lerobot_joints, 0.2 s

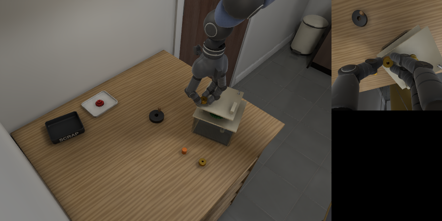R joints 137 27 -127 120 -59 29 -66, 645 -111 175, 1 0 -100, -45 -89 0, 14, tips 0 -20 176, 15 16 178, -15 18 177. Torso joints 591. Base. Camera 386 428 754, 41 -53 -74, -77 -63 3
{"j1.pos": 137.2, "j2.pos": 27.0, "j3.pos": -126.9, "j4.pos": 120.3, "j5.pos": -59.0, "j6.pos": 28.7, "j7.pos": -65.6, "grip.pos": 10, "thumb_x.pos": 0.0, "thumb_y.pos": -19.7, "thumb_z.pos": 176.4, "index_x.pos": 15.2, "index_y.pos": 16.4, "index_z.pos": 178.0, "middle_x.pos": -15.2, "middle_y.pos": 18.2, "middle_z.pos": 177.5, "t1.pos": 591.3, "forward.pos": 0.0, "left.pos": 0.0, "turn_left.pos": 0.0}

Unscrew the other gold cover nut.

{"j1.pos": 138.6, "j2.pos": 26.4, "j3.pos": -128.8, "j4.pos": 120.9, "j5.pos": -56.6, "j6.pos": 29.1, "j7.pos": -89.5, "grip.pos": 0, "thumb_x.pos": 0.0, "thumb_y.pos": -9.8, "thumb_z.pos": 172.7, "index_x.pos": 15.2, "index_y.pos": 10.2, "index_z.pos": 175.5, "middle_x.pos": -15.2, "middle_y.pos": 13.7, "middle_z.pos": 176.0, "t1.pos": 591.2, "forward.pos": 0.0, "left.pos": 0.0, "turn_left.pos": 0.0}
